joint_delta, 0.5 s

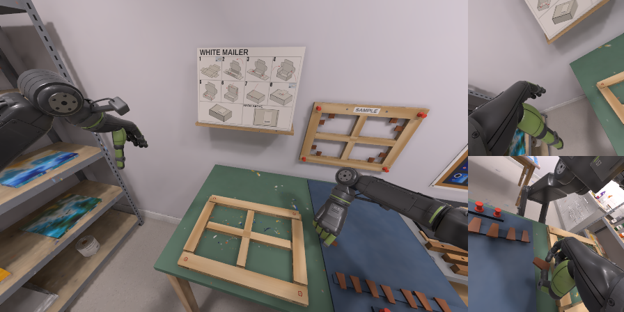R joints 78 52 -91 76 120 -96 -117, 422 -299 59, -3 1 -100, -76 65 3, 9, tips 18 30 107, 18 63 108, 7 45 63, -10 42 56, -22 41 51. L joints 94 64 -61 102 76 -91 35, 503 330 337, 1 0 -100, -100 0 -1, 96, tips 15 12 123, 21 -106 124, 4 -106 125, -13 -107 122, -28 -104 102. Torso joints 400. Base. Camera 112 4 590, 84 4 -54, 5 -100 0

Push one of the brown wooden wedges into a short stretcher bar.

R516243492315452411383491t500508496i501491495m500500500r500500500l501499501 L499502500502501501501500 B500500500
